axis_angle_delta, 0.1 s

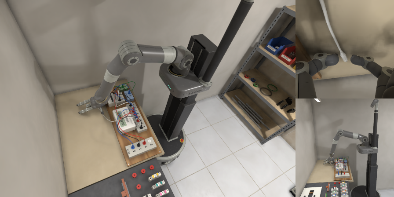R 629 -177 870, 17 -46 -87, 98 7 16, 24, tips 0 -25 158, 30 125 157, 0 23 160, -30 124 157. Base. Camera 681 671 1952, -34 -55 -76, -90 41 11

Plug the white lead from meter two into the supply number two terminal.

position: 0.0 0.0 -0.2; rotation: 0.78 -0.45 0.43 0.2; gripper: 2.5; thumb: 0.0 -0.1 0.1; index: 0.0 0.0 0.0; middle: 0.0 0.1 0.1; ring: 0.0 0.0 0.0
base: 0.0 0.0 0.0
